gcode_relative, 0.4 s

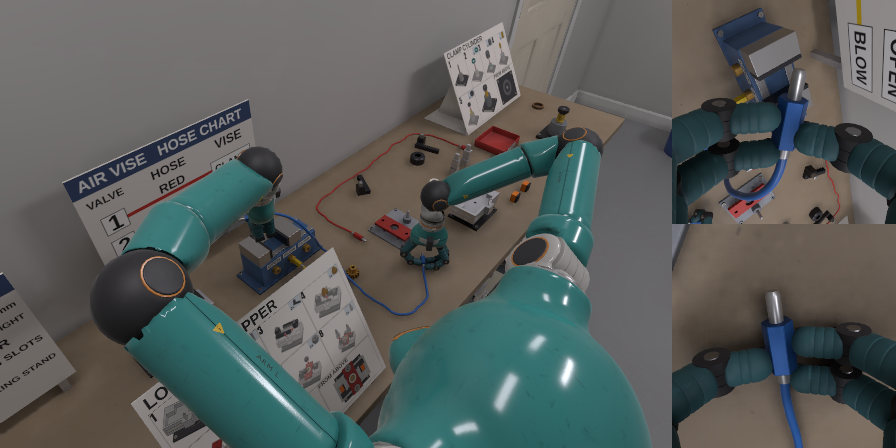R 346 -375 0, 1 0 -100, -83 -56 -1, 8, tips 0 -14 128, 12 12 130, -12 10 130. L 551 -21 280, 47 -24 -85, 79 -32 53, 6, tips 0 14 130, 12 -10 131, -12 -9 131. Base. Camera -28 376 884, 50 -55 -67, -74 -67 -1

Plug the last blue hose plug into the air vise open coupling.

T1 G91 G1 X0.0 Y0.0 Z0.0 A0.0 B0.0 C0.0 S0.0
T1 M100 (thumb) 0.0 6.0 -4.3
T1 M100 (index) 0.0 -5.7 -3.7
T1 M100 (middle) 0.0 -5.9 -3.1
T2 G91 G1 X0.0 Y0.0 Z0.0 A0.0 B0.0 C0.0 S0.0
